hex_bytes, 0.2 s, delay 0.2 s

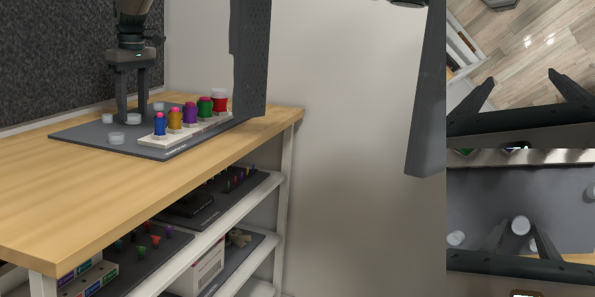R -221 309 1250, 0 100 0, -60 0 -80, 58. L 64 75 298, 0 100 0, 62 0 -79, 128. Base. Camera 341, 1 30 95, 100 -3 0

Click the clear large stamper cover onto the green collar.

8008008008008008008B1800800800800800800000800800800
